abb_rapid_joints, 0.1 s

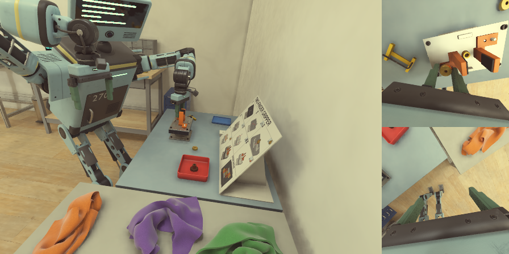R joints 11 135 34 115 133 -81 42, 407 -288 293, 0 0 -100, 0 -100 0, 110. L joints 136 42 -109 115 99 -78 68, 454 178 103, 0 0 -100, -4 -100 0, 32. Torso joints 389. Base. Camera 988 -684 531, -42 79 -45, 87 50 7
T_ROB_R: MoveAbsJ [11.3,135.0,34.2,114.7,132.8,-80.9,41.6], vmax, fine, tool0;
T_ROB_R: g_MoveTo 110.0;
T_ROB_L: MoveAbsJ [135.7,41.7,-109.1,115.4,98.8,-77.9,68.3], vmax, fine, tool0;
T_ROB_L: g_MoveTo 31.6;
Set_torso [388.7];
Set_base [0.0,0.0,0.0];

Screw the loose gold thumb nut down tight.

T_ROB_R: MoveAbsJ [11.4,135.0,34.3,114.6,132.9,-81.0,41.6], vmax, fine, tool0;
T_ROB_L: MoveAbsJ [136.3,41.5,-109.6,115.5,99.0,-77.5,92.4], vmax, fine, tool0;
T_ROB_L: g_MoveTo 16.6;
Set_base [0.1,0.0,0.0];
